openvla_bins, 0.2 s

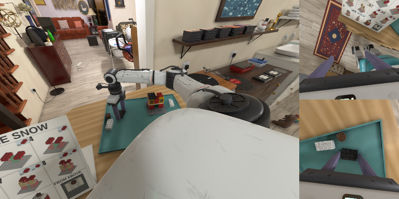R -182 86 693, 0 77 64, 20 -63 75, 71. L -301 250 -64, 0 76 65, 50 -56 66, 128. Base. Head -60 40. Camera 532, 0 -76 -65

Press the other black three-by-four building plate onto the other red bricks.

128 128 128 128 128 128 104 128 128 128 128 128 128 255 128 128 128 128 128
